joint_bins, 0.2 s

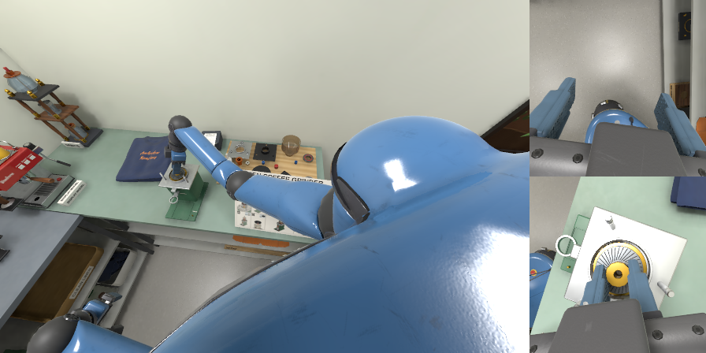R joints -9 46 61 23 -96 -61, 700 -27 1020, 12 42 -90, 97 -26 0, 25. L joints 30 -12 128 0 -96 0, 375 387 920, 29 18 -94, 50 -86 -1, 94. Torso joints 721. Base. Head -38 55. Camera 87 -44 1636, 45 -35 -82, -62 -79 0

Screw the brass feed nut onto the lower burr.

128 128 126 128 130 127 47 128 128 128 128 128 128 255 128 128 128 128 128 128
